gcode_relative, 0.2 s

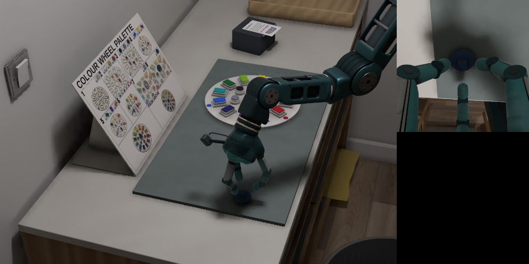R 437 374 61, -1 -1 -100, -42 -91 1, 45, tips 0 -30 152, 26 15 153, -28 16 153. Base. Camera 104 1583 1121, 28 -76 -58, -94 -33 -3

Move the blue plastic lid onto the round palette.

G91 G1 X2.2 Y0.4 Z-8.9 A0.4 B-0.1 C0.1 S29.2
M100 (thumb) 0.0 2.3 0.0
M100 (index) -1.6 -1.0 0.1
M100 (middle) 2.5 -1.4 0.0
